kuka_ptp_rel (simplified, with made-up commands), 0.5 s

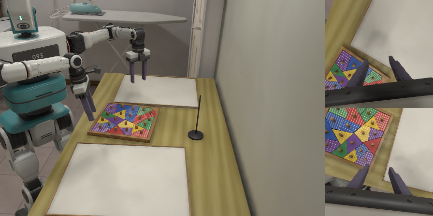R joints 102 4 -94 100 -88 76 46, 386 99 144, 14 17 -98, 77 -64 0, 64. L joints 99 113 -86 123 94 -102 2, 240 501 144, 0 0 -100, 15 99 0, 65. Torso joints 378. Base. Camera 1366 -478 832, -59 63 -51, 71 70 4

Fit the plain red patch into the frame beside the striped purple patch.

R: PTP_REL {A1 2.61, A2 19.46, A3 -0.97, A4 18.35, A5 7.63, A6 6.08, A7 -2.47}
R: GRIP(116.0)
L: PTP_REL {A1 0.09, A2 0.05, A3 0.29, A4 -0.12, A5 0.30, A6 -0.31, A7 -0.14}
L: GRIP(128.0)
SET_torso({t1 -1.3})
